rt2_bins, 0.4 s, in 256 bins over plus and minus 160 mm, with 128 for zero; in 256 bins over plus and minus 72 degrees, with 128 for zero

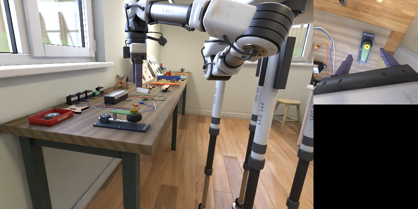R 594 74 168, 0 1 -100, 1 100 1, 80. Base. Camera 673 672 252, -23 -94 -26, -97 24 2

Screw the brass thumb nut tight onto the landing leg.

0 109 124 139 128 128 128 0 128 128 128
